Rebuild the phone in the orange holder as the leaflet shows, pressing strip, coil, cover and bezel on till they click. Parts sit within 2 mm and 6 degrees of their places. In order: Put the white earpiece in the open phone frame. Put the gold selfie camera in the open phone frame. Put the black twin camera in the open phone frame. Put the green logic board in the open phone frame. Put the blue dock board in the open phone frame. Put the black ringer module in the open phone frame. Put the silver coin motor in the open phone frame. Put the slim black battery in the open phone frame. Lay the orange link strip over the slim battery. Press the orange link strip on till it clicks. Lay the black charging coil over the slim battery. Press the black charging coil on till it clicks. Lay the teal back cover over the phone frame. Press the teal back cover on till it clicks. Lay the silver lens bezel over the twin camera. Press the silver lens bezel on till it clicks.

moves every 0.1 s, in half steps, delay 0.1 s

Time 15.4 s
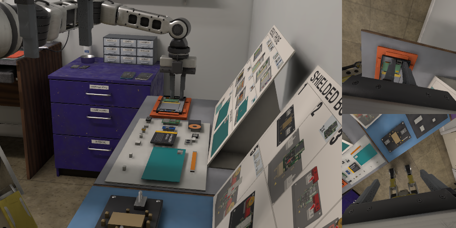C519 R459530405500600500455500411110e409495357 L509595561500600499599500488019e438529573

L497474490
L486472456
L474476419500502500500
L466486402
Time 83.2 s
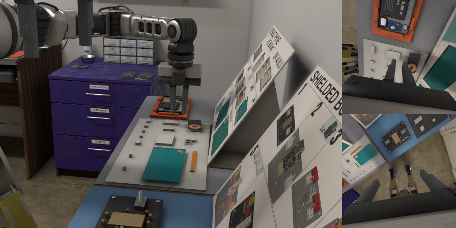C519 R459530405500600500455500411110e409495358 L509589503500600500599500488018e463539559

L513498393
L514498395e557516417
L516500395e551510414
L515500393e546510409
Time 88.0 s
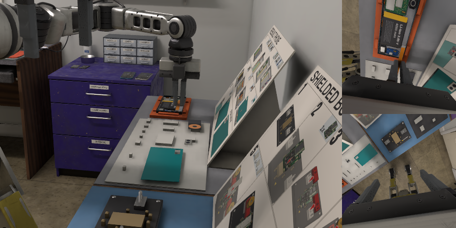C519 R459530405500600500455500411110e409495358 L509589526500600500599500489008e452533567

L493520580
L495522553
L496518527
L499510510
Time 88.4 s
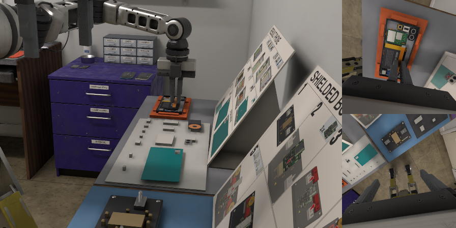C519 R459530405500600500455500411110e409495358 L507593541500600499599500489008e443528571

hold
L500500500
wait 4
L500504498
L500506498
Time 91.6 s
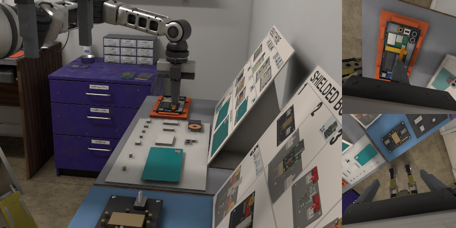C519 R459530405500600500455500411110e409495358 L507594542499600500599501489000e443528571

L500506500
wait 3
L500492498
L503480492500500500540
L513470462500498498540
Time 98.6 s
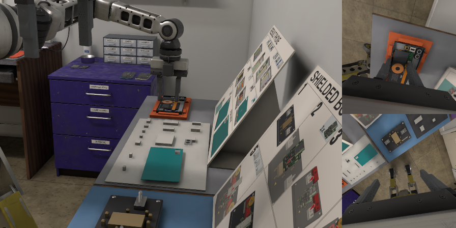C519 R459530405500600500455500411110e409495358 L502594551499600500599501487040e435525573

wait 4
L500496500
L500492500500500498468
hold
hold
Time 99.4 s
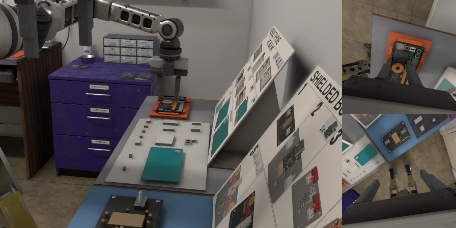C519 R459530405500600500455500411110e409495358 L502594551499600500599501487031e435525573

L500502500
hold
hold
L500502500
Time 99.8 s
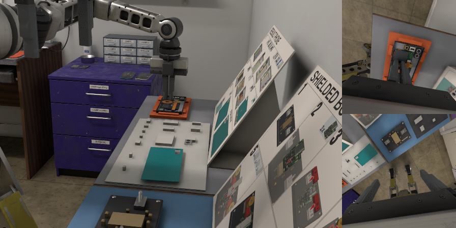C519 R459530405500600500455500411110e409495358 L502594551500600500599500487006e435524573

L500508500
L500512500
L500508500
hold
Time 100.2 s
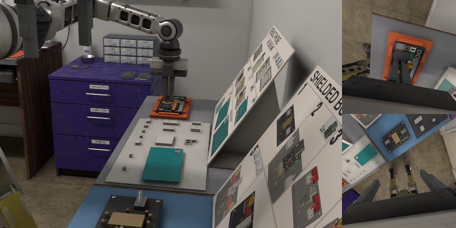C519 R459530405500600500455500411110e409495358 L502595551500600500599500487006e435524573

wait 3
L500494498
L499480490500500500540
L500470458500498500540
L499472421500498500540
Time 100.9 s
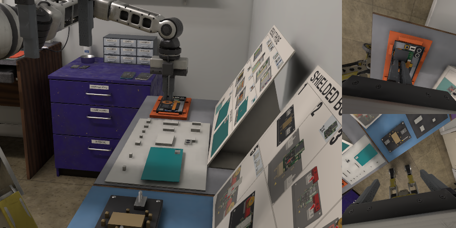C519 R459530405500600500455500411110e409495358 L502593550500600500599500487006e435524573

L499484403500498500540
L496494400500498500539
L496500400
L498500399
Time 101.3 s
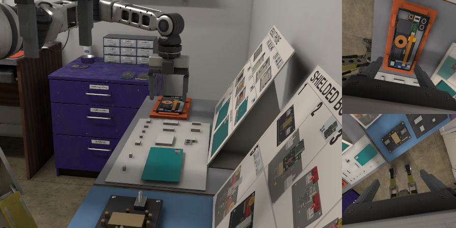C519 R459530405500600500455500411110e409495358 L502589531500600500599500489085e442528571

L500500399
L500500399498498500500
L498500399
L498500399e567530446
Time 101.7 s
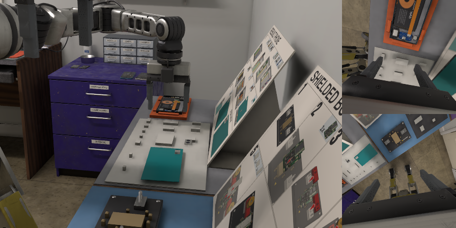C519 R459530405500600500455500411110e409495358 L502589512500600500599500489085e455535564

L498500399500500500500
L498498399500498500500
L496500400500498500500
L498500399
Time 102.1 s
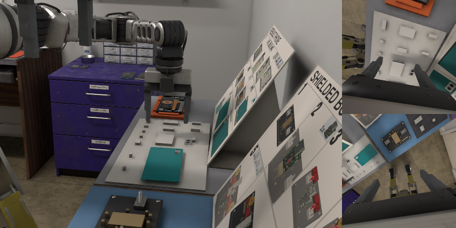C519 R459530405500600500455500411110e409495358 L501589487500600500600500491085e470542551

L496500400
L496502402500498500500
L498514411
L498528428
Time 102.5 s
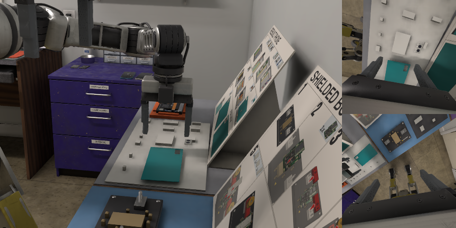C519 R459530405500600500455500411110e409495358 L501589465500600500600500492085e481547533

L499528452e511508462
L501522476
L501510492498500498500
L500504498
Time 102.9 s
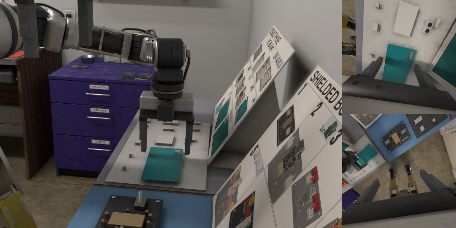C519 R459530405500600500455500411110e409495358 L501594453500600500600500492085e485550523

hold
hold
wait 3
L498508500
L498514500
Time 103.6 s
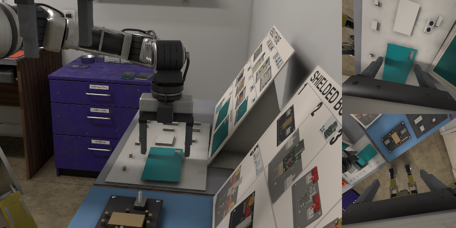C519 R459530405500600500455500411110e409495358 L501595453500600500600500492085e484550523

L500510500
hold
hold
L500500500500500500460
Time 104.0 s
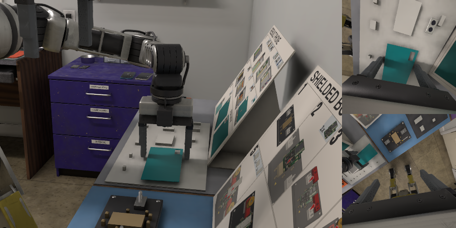C519 R459530405500600500455500411110e409495358 L501596453500600500600500492085e484551523

L500500500500500500460
L500500500500500500460
L500500500500500500490
L500500500500500500490
L500500500500500500490
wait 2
L500486502
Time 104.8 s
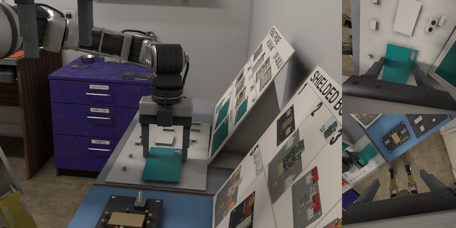C519 R459530405500600500455500411110e409495358 L501596453500600500600500492075e484551523

L499472510
L502464540
L504464574
L505478594500502502500
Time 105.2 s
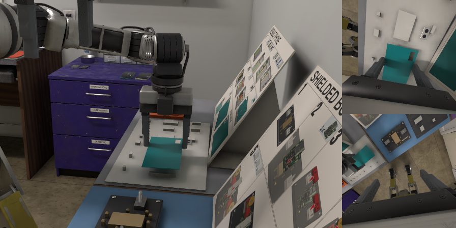C519 R459530405500600500455500411110e409495358 L501590459501600500600499492075e484549526

L504494600
L506502602
L507504604
L509502604
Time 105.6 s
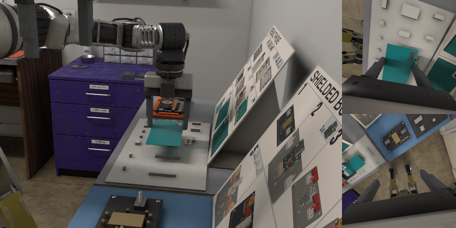C519 R459530405500600500455500411110e409495357 L502589481500600499600500491075e475545545

L508500602500502500500
L506500602
L506500602
L508500602
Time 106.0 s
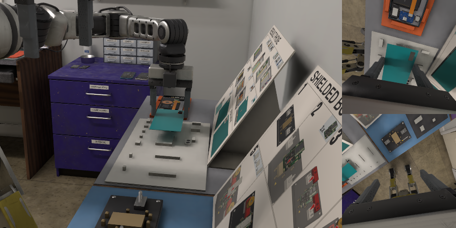C519 R459530405500600500455500411110e409495357 L503589504500600499600500490075e461538560

L508500602
L508500602502502500500
L508500602
L506500602e454480521
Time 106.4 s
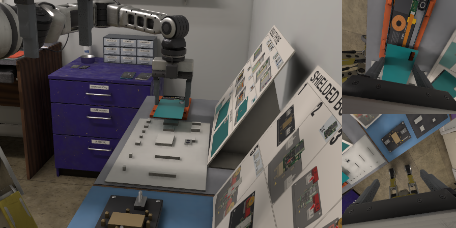C519 R459530405500600500455500411110e409495357 L505589526500600500599500489075e448531569

L506502600
L507510590500502500500
L505518578
L503518552
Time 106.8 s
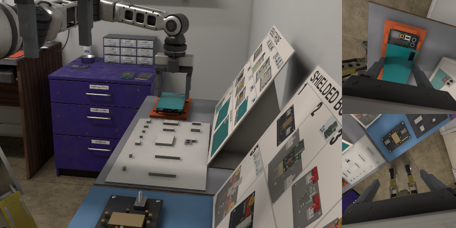C519 R459530405500600500455500411110e409495358 L506591547499600500599500488075e439527572

L500516526
L499510510
hold
hold
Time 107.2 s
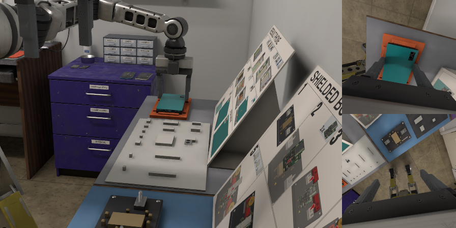C519 R459530405500600500455500411110e409495358 L506593553500600500599500488075e438526572

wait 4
L502502500
L502504500498500500500
L500504500
hold
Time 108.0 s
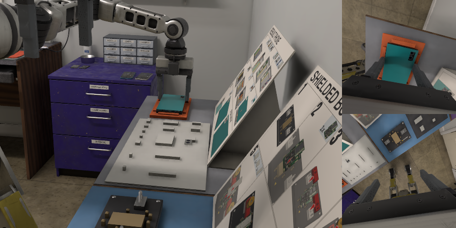C519 R459530405500600500455500411110e409495358 L506594553499600499599500488075e438526572

L500500500
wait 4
L500500500500500500514
L500500500500500500506
hold
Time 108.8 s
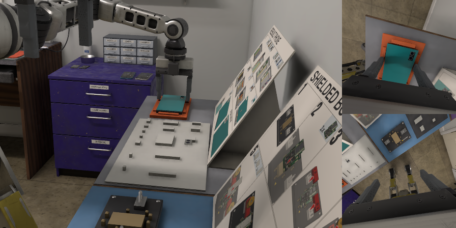C519 R459530405500600500455500411110e409495358 L506594553500600499599500488089e438526572

hold
hold
hold
hold
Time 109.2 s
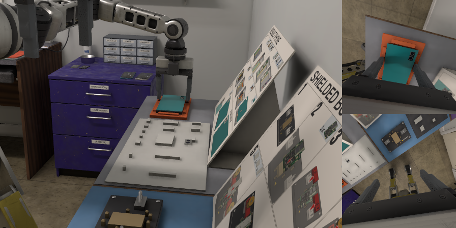C519 R459530405500600500455500411110e409495358 L506594553500600499599500488081e438526572

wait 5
L500496500
L499492494500500500460
L498494470500500500460
L495500448500500500461
L494502460
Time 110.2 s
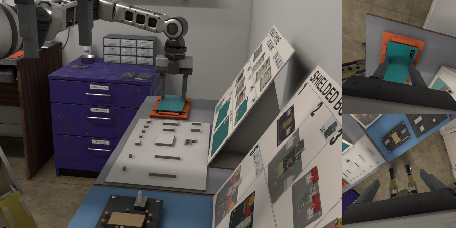C519 R459530405500600500455500411110e409495358 L506593550500600499599500488041e438526572

L498502486
hold
L500502500
L498506498
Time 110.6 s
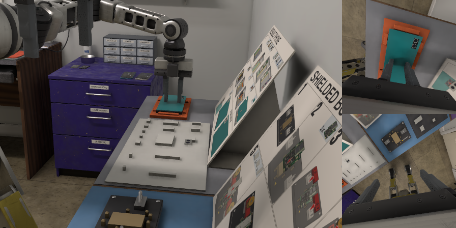C519 R459530405500600500455500411110e409495358 L505593545500600499599500488030e439527572

L498512500
L500512500
L500514500
L500514500
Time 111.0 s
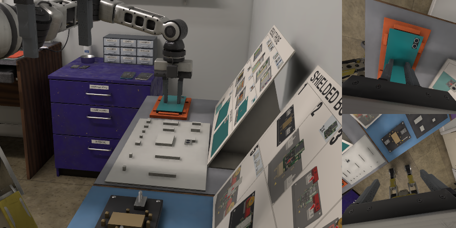C519 R459530405500600500455500411110e409495358 L505594545500600499599500488030e439526572

L500514500500500502500
hold
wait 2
L500502498
L501488490500496500508
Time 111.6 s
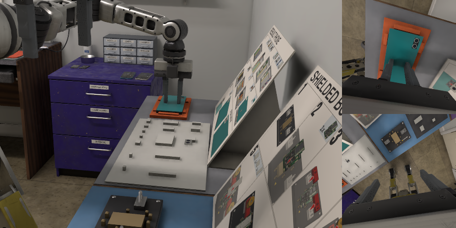C519 R459530405500600500455500411110e409495357 L505594545500600500599500488030e440527572

L504474455500472500500
L509468418500444500500
L512480399500432500500
L512494395500430500500
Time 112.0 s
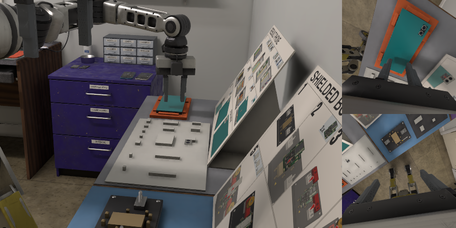C519 R459530405500600500455500411110e409495358 L507589532500600500599500516038e444529571

L511500393500430500500
L513500393500430500500
L515500393498432500500
L516500395498432500500
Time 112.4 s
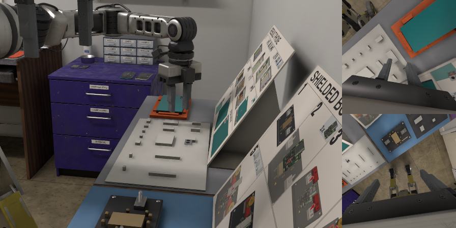C519 R459530405500600500455500411110e409495358 L510589509500600500578500563038e458537563

L513502393500430500500e565528432
L514504395500430500500e562522427
L511518408500430500500
L510534428500434500500
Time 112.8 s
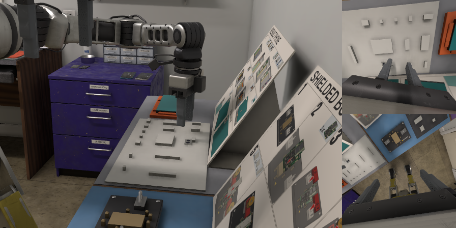C519 R459530405500600500454500411110e409495358 L513590486500600500536500593038e472543548

L506534455500460500500
L503524477
L501512492498498498500
hold
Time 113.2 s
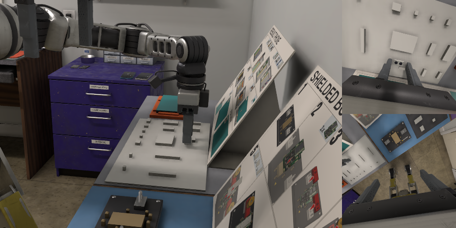C519 R459530405500600500455500411110e409495358 L514596478500600500512500599038e478548539

hold
hold
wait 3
L500506500
L498512498
